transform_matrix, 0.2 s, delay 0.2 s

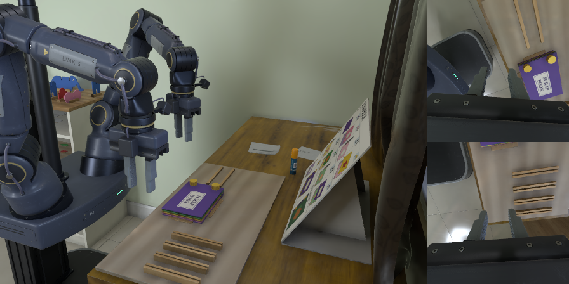R 458 -238 160, -1 0 -100, 100 -6 -1, 36. L 395 101 147, 0 0 -100, 88 -48 0, 36. Base. Camera 838 -817 510, -33 88 -35, 93 36 1
right matrix: 0.056 0.998 -0.009 0.458 0.998 -0.056 -0.003 -0.238 -0.004 -0.008 -1.000 0.160; gripper: 0.036
left matrix: 0.480 0.878 0.003 0.395 0.878 -0.480 -0.003 0.101 -0.001 0.004 -1.000 0.147; gripper: 0.036
base: 0.000 0.000 0.000

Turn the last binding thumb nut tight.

right matrix: 0.056 0.998 -0.008 0.459 0.998 -0.056 -0.003 -0.238 -0.004 -0.008 -1.000 0.160
left matrix: 0.480 0.877 -0.002 0.383 0.877 -0.480 0.001 0.115 -0.001 -0.002 -1.000 0.160
